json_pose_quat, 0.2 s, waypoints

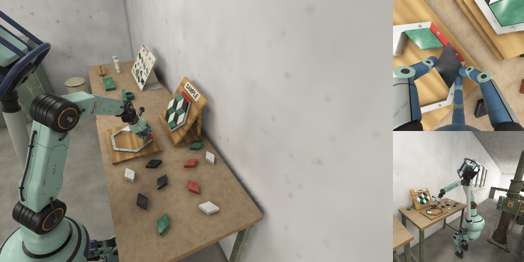R 423 356 82, 38 21 -90, 37 -93 -6, 33, tips 0 -53 147, 7 6 147, -10 6 148. Base. Camera 278 -595 871, 33 70 -63, 91 -41 3
{"arm": {"position": [0.423, 0.356, 0.082], "rotation": [0.071, -0.958, -0.178, -0.212], "gripper": 0.033, "thumb": [0.000, -0.053, 0.147], "index": [0.007, 0.006, 0.147], "middle": [-0.010, 0.006, 0.148]}, "base": [0.000, 0.000, 0.000]}

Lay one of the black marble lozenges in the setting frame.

{"arm": {"position": [0.396, 0.402, 0.082], "rotation": [0.085, -0.950, -0.214, -0.211], "gripper": 0.018, "thumb": [0.000, -0.043, 0.147], "index": [0.005, 0.001, 0.145], "middle": [-0.009, 0.001, 0.146]}}
